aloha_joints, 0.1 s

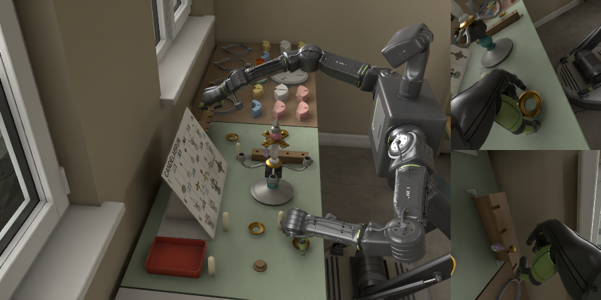R joints 100 27 -119 55 68 -43 13, 732 -313 135, 19 -54 -82, 94 35 -1, 14, tips 17 27 106, 17 68 108, 6 44 74, -10 40 66, -21 39 60. L joints 41 79 -58 106 116 -64 -64, 337 308 15, -15 -3 -99, -17 99 0, 47, tips 15 -4 124, 15 -89 125, 6 -44 74, -10 -40 66, -21 -39 60. Torso joints 332. Base. Camera 418 1376 1106, 12 -81 -57, -99 -14 -2
[0.714, 1.380, -1.016, 1.857, 2.017, -1.119, -1.124, 0.49, 0.015, -0.004, 0.124, 0.015, -0.089, 0.125, 0.006, -0.044, 0.074, -0.010, -0.040, 0.066, -0.021, -0.039, 0.060, 1.746, 0.474, -2.082, 0.954, 1.193, -0.758, 0.235, 0.15, 0.017, 0.027, 0.106, 0.017, 0.068, 0.108, 0.006, 0.044, 0.074, -0.010, 0.040, 0.066, -0.021, 0.039, 0.060, 0.332, 0.000, 0.000, 0.000]

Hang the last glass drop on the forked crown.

[0.717, 1.383, -1.014, 1.860, 2.019, -1.122, -1.121, 0.49, 0.015, -0.004, 0.124, 0.015, -0.089, 0.125, 0.006, -0.044, 0.074, -0.010, -0.040, 0.065, -0.021, -0.039, 0.059, 1.720, 0.441, -2.141, 0.893, 1.177, -0.703, 0.269, 0.15, 0.017, 0.027, 0.106, 0.017, 0.068, 0.108, 0.006, 0.044, 0.074, -0.010, 0.040, 0.065, -0.021, 0.039, 0.060, 0.330, 0.000, 0.000, 0.000]
